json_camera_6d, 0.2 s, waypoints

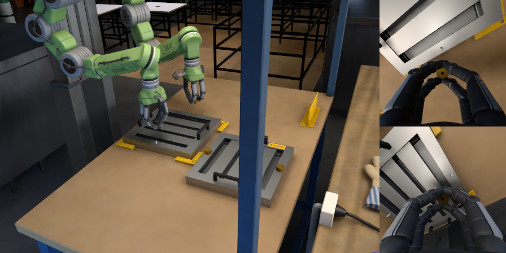R -125 -11 1286, 6 86 50, -86 30 -41, 0, tips 19 -4 146, 18 6 146, -18 5 145, -18 -5 145. L 22 -113 1456, 8 87 49, -51 -39 77, 0, tips 19 4 146, 18 -3 146, -18 -5 146, -18 2 146. Base. Camera 709, -5 -87 -49
{"right": {"position": [-0.125, -0.011, 1.286], "rotation": [0.505, 0.411, -0.759, -0.861, 0.298, -0.412], "gripper": 0.000, "thumb": [0.019, -0.004, 0.146], "index": [0.018, 0.006, 0.146], "middle": [-0.018, 0.005, 0.145], "ring": [-0.018, -0.005, 0.145]}, "left": {"position": [0.022, -0.113, 1.456], "rotation": [-0.857, 0.315, -0.408, -0.508, -0.389, 0.768], "gripper": 0.000, "thumb": [0.019, 0.004, 0.146], "index": [0.018, -0.003, 0.146], "middle": [-0.018, -0.005, 0.146], "ring": [-0.018, 0.002, 0.146]}, "base": [0.000, 0.000, 0.000]}

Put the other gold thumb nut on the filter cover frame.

{"right": {"position": [-0.135, 0.002, 1.270], "rotation": [0.613, 0.362, -0.703, -0.788, 0.343, -0.511], "gripper": 0.000, "thumb": [0.019, 0.009, 0.139], "index": [0.018, -0.012, 0.136], "middle": [-0.018, -0.012, 0.136], "ring": [-0.018, 0.012, 0.136]}, "left": {"position": [0.014, -0.104, 1.450], "rotation": [-0.840, 0.310, -0.445, -0.539, -0.390, 0.747], "gripper": 0.000, "thumb": [0.018, -0.008, 0.140], "index": [0.018, 0.016, 0.136], "middle": [-0.018, 0.013, 0.137], "ring": [-0.018, -0.015, 0.136]}, "base": [0.000, 0.000, 0.000]}
